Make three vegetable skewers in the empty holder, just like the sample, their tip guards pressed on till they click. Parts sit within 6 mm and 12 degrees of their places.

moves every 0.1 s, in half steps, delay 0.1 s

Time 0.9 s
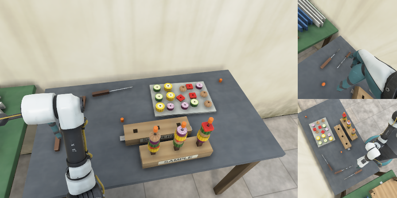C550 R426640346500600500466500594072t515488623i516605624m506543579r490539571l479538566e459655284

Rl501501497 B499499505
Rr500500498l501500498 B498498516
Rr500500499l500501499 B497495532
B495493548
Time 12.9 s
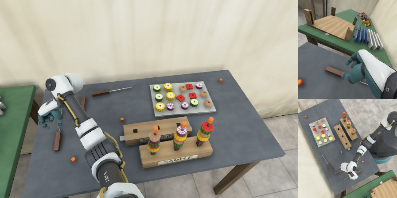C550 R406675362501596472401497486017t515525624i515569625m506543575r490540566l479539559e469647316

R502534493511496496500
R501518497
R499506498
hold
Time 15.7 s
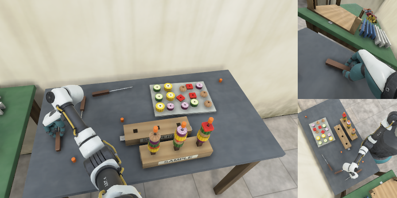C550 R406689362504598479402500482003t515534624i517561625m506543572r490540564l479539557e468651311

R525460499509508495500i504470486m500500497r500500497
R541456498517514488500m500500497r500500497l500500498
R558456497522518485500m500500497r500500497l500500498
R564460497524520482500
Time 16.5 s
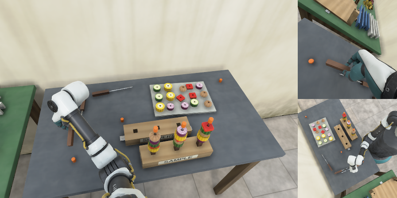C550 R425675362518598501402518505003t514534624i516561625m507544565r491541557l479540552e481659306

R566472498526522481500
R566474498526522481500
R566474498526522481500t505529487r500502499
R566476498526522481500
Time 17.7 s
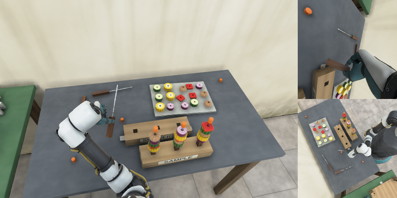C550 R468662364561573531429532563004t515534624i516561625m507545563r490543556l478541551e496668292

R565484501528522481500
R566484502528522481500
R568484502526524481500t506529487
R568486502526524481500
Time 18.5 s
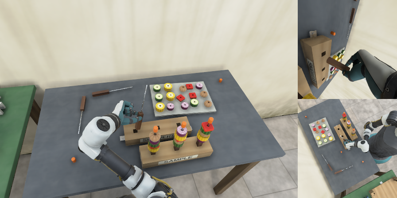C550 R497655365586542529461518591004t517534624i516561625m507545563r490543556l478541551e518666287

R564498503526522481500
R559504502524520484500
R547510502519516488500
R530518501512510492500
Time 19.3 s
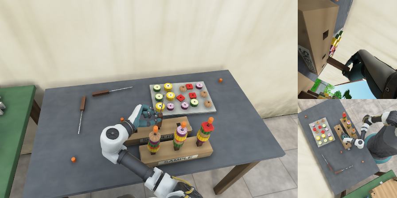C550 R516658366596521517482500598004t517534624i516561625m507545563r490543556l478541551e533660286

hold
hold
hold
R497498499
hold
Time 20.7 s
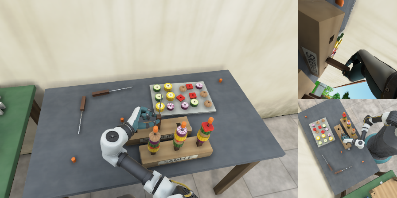C550 R514662366596520520479501598004t516534624i516561625m507545563r490543556l478541551e532662283

R499510498
R499506498
hold
hold
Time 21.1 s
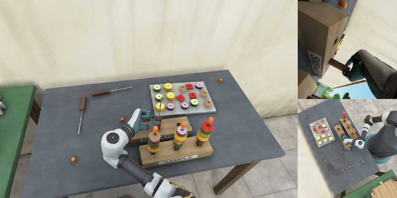C550 R514664366596521520479501598004t516534624i516561625m507545563r490543556l478541551e532662282

hold
R497506499
R497516499
R497524499
R499524498
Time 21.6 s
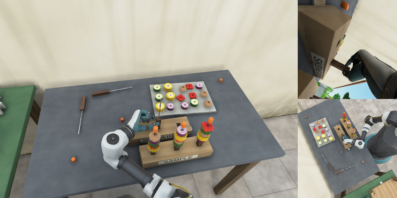C550 R514667366596521521479501598004t516534624i516561625m507545563r490543556l478541551e531663281

R499520498
R499516498t502522492i504477490
R499510498t500508498i501492498
R499504498t500499500i500501500
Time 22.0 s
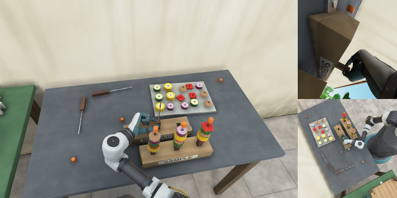C550 R514671366596521520479501598004t516534624i516561625m507545563r490543556l478541551e530664279

Rt500497500i500503500
R497498499t500496500i500505500
Rt500486499i500514499m500500502r500498504l500500503
Rt499488500i499511500m500499507l500499503
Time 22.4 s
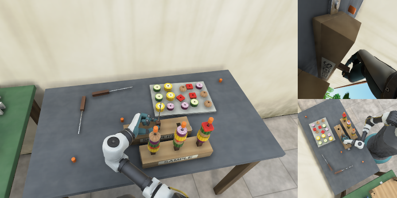C550 R514672366596521520479501598011t516530624i516566626m507545563r490543556l478541551e530664279

Rm500498508r500498507l501498506
Ri499501500m500499507r500500504l500499503
R487494498m500500504r500500504l500500503
R467490496t500505500i500497500m500501503r500499504l500499503
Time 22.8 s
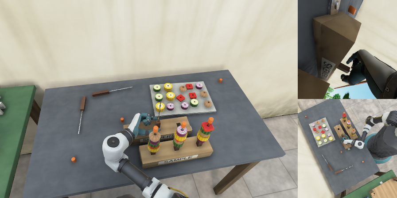C550 R514672366596521520479501598025t515519624i515575625m507543572r490541563l478540556e530664279

R444490507495500506500t500506500i500495500r500499503
R426492525489498512500i500495500
R425500549483498520500
R436510568481498527500
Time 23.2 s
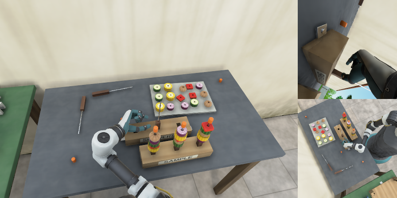C550 R502671369594527520478504597018t515524624i515570625m507544574r490540566l478539559e517669280

R447516577480498531500t500503499i501497499
R455516577481498533500t500501500i500499500
R458516572482498535500t500503500i500497500
R460514567484498536500t500506499i500493499m500500498r500501498l501501498
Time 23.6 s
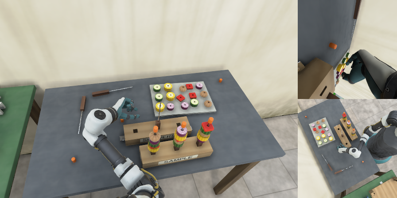C550 R491676385586550515476513596016t515526624i515568625m507544574r490540566l478539559e504667293

R461512563486498536500t500499500i500501500m499500500r499500500l501500500
R462510560486500536500r500500501
R463508556489500537500m500500501r500500501
R462504552491500538500l500500501
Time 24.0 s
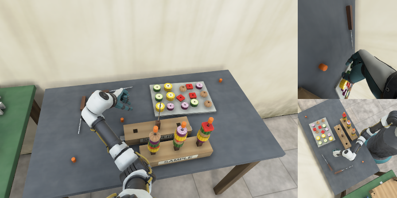C550 R483680399570571508472517594015t515526624i515568625m506544574r490540566l479539559e497661305

R461502548491500538500
R461498548491502538500
R459496544493502538500
R459494542494502540500
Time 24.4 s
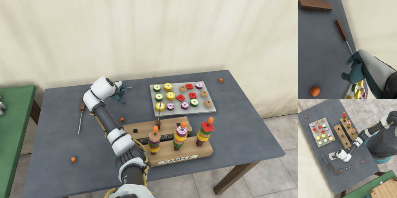C550 R474682409549587502468515594016t515525624i515569625m506544574r490540566l479539560e493654315

R458490540495502539500
R458488538495504539500
R459486536495504537500
R459486536495504537500
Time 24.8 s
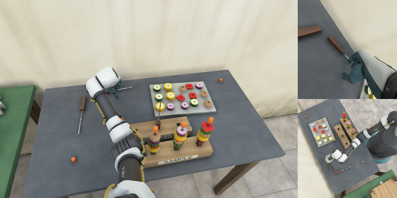C550 R464681418523597498467510594016t515525624i515569625m506544574r490540566l479539560e489646322

R460484533497504539500
R460484532497506539500
R465486528499506536500
R468492525498506534500
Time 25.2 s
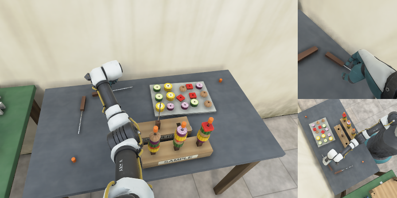C550 R455679425496600494469504595016t515525624i515569625m506544574r490540566l479539560e486638327

R478504517500504525500
R486514509500502515500
R494514500500502506500
R497506497
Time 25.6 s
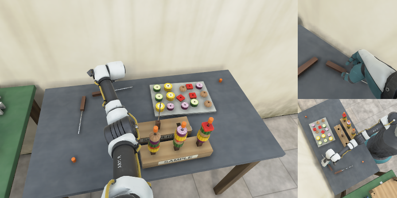C550 R450681429481598494470500596016t515525624i515569625m506544574r490540566l479539560e484633330

hold
hold
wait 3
R502494493
hold
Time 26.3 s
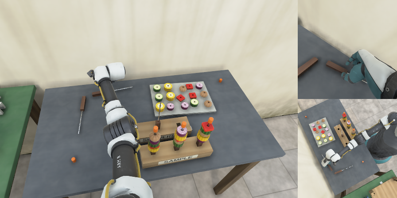C550 R450682429480598494471500596016t515525624i515569625m506544574r490540566l479539560e483633330

hold
hold
R501508497
R503518497501498502500
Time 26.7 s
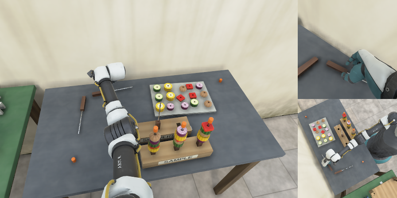C550 R450682429481598494471500596016t515525624i515569625m506544574r490540566l479539560e484634330

R503524497
R503522497t500505500i500496500
R501516496
R498512494i500496500
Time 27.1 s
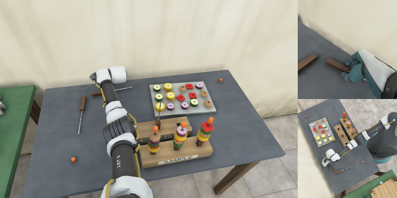C550 R451688429480598493470500595013t515528624i515567625m506544574r490540566l479539560e483633330

Rt500504500i500496500
Ri500496500
Rt500503500i500496500
Rt499501500i500495500
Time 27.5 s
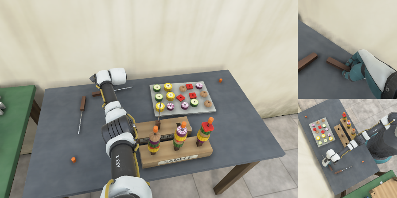C550 R450689429480598494470500595007t515532624i516563626m506544574r490540566l479539560e482632330

Rt500510497i501490497m500500499r500500499l500500499
Rt502521492i504480492m500500497r500500497l500500497
Rt504530486i506472486l501500497
R502488493501500497500t504529487i505473487m500500497r500500497l501501497
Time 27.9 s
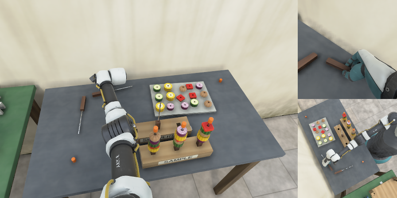C550 R450689429480598494470500595004t515533624i517561625m506544572r490540564l479539558e482633330

R503474491503498495500i505472486m500500497r500500497l501501497
R506464486502494487500t504529488m500500497
R510466480504490478500m500500497r500500497l500500498
R511474476506488471500
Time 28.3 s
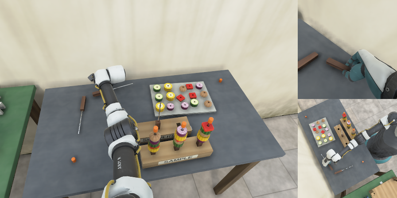C550 R452685428486599494468501595004t515534624i516560625m507544568r490540561l479540555e484635329

R514482471508486466500m500500497r500501497l500500498
R516482470508486464500
R518484469508486464500m500500497r500501498l500501498
R520484469510488463500
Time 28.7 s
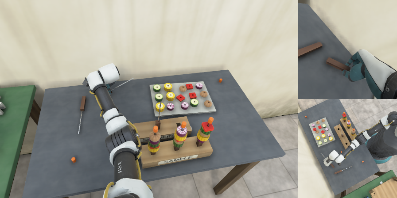C550 R456682423511599499460505591004t515534624i516560625m507544565r490541558l479540552e485641326

R519486467510488463500m500501498r499501498l500501499
R520482464510490463500
R522480464510492463500
R523480461511492463500
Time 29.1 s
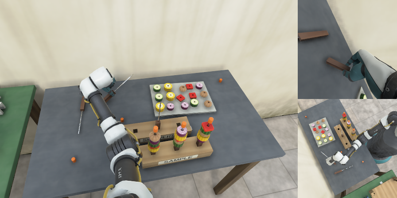C550 R461679417536593508454510588004t515534624i516560625m507545563r490542556l478541551e485647321

R525476459511494463500
R525472454513496462500
R526470450514498464500
R529468445516500464500
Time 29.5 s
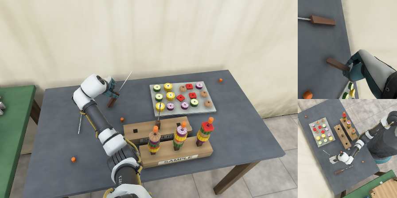C550 R466674409558579518454514588004t515534624i516560625m507545563r490542556l478541551e486653314

R530466442516502464500
R532464435518504463500
R534462429518506465500
R537460423519508467500
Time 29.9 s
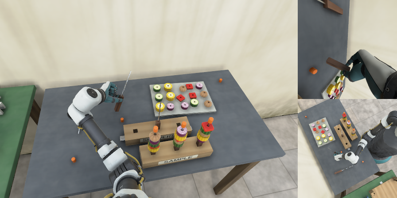C550 R474667397576560525459515590004t515534624i516560625m507545563r490542556l478541551e488661305

R539458418520512469500
R541462412520514471500
R543466405522516470500
R543474405521518474500
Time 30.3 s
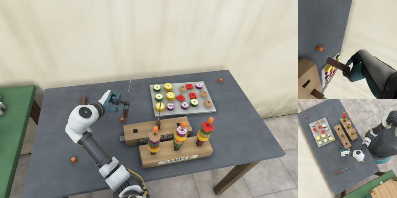C550 R482658379589538525469509595004t515534624i516560625m507545563r490542556l478541551e492668293

R541486410519518479500
R532502427515516483500
R520516456509510489500
R509518481
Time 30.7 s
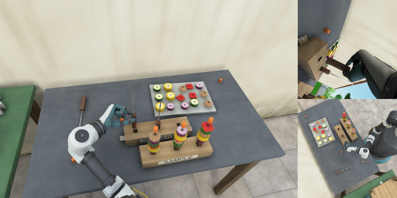C550 R490656363596522519480501598004t515534624i516560625m507545563r490542556l478541551e497672279

R502510493
R499502498500502500500
hold
hold
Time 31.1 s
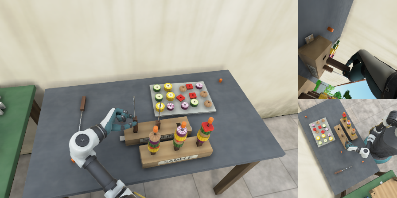C550 R491659361596521518482500598004t515534624i516560625m507545563r490542556l478541551e499673276

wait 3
R497498499
hold
hold
R499496498
hold
hold
R502502499
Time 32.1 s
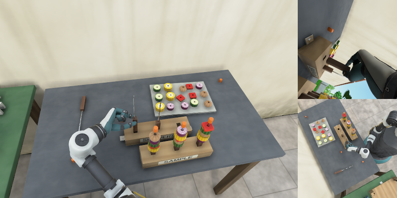C550 R490659362596522518482500598004t515534624i516560625m507545563r490542556l478541551e498673277

R502510499503498501500
R502514499
R499514498
R499512498
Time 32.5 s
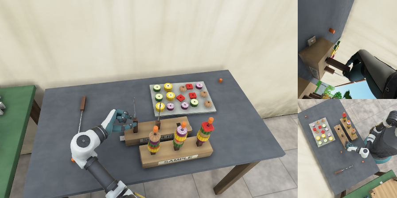C550 R491662362596522519481499598004t515534624i516560625m507545563r490542556l478541551e500673276

R499512498
R499508498
hold
hold
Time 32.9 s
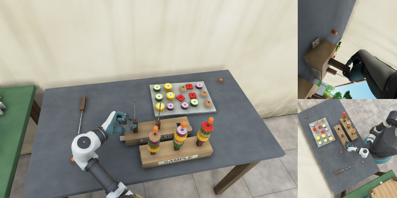C550 R491664362596522519481499598004t515534624i516560625m507545563r490542556l478541551e500673275

hold
R499506496
R499516498
R499522498
R499522498
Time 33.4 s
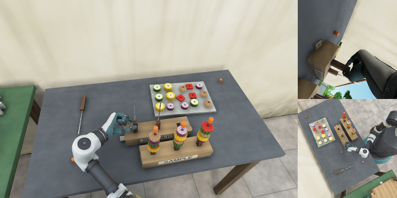C550 R491667362596522519481499598004t515534624i516560625m507545563r490542556l478541551e500673274

R499520498
R499516498t503522491i504478491r500501500l500501500
R499508498t501508498i501492498l500501500
R499502498t500499500i500501500r500499500l500499500
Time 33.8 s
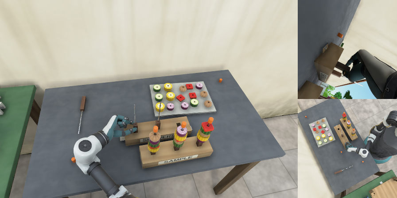C550 R491671362596522519481499598004t515534624i516560625m507545563r490542556l478541551e501674273

R499500498t500497500i500503500r500499500l500499500
Rt500495500i500504500
Rt500486500i500513500m500498503r500500503l501499504
Rt500488500i500511500m500499503r500499504l501499503
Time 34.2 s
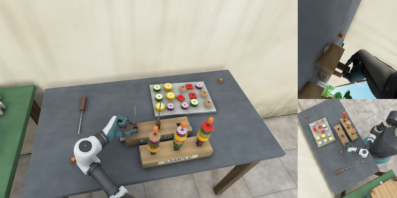C550 R491672362596522519481499598011t515529624i515565625m507545563r490541556l478541551e501674273

Rt500492500i500507500m500499509r500499507l501499506
Rt500498500m500499507
R487494498500498500500m499500506r500500504l501500504
R468492498498494501500r500500502l500500502
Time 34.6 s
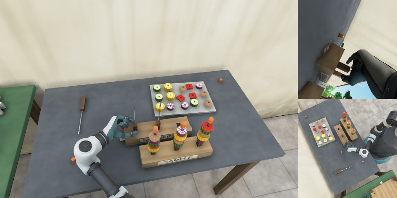C550 R491672362596522519481499598025t515519624i515574626m507543572r490540563l478539557e501674273

R449492504497486503500m500501502r500500502
R437492512494476506500t500502500i500497500l500500501
R435496518490470507500t500505500i500495500m500500501
R438498522488466508500i500495500
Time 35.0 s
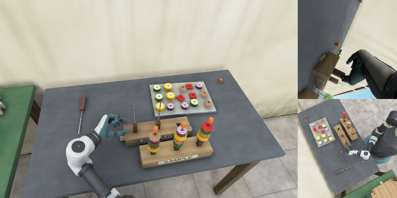C550 R480671364592526529469502595024t515520624i515573626m506544574r490540566l478539559e494674271

R441500525488464510500t500501500i500499500
R445500526488462510500t500504499i500495499m500500499
R448502527488464510500t500499500i500499500m500501500
R448502527488464508500t500504500i500495499m500500499r500500499l501500499
